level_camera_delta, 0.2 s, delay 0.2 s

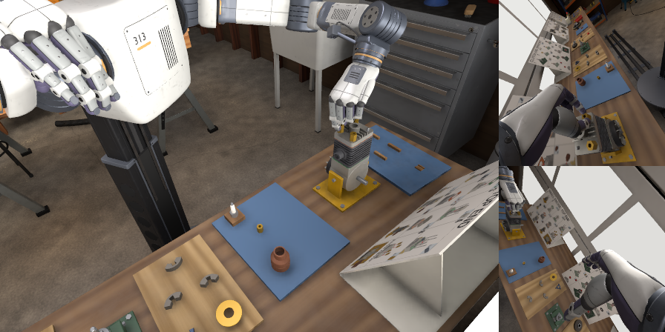R -240 173 363, 0 100 0, 91 0 -41, 96, tips 15 -12 123, 21 106 124, 4 106 125, -13 107 122, -28 104 102. L 168 448 623, 0 100 0, 67 0 74, 2, tips 16 -34 124, 16 -58 125, 7 -44 65, -10 -41 57, -22 -41 52. Base. Camera 668, -7 67 74, 99 10 0

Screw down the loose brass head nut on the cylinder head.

R500500499500500500500 L500500499500534500498t500487496i503513496m500499497r499498498l500500500 B500500500
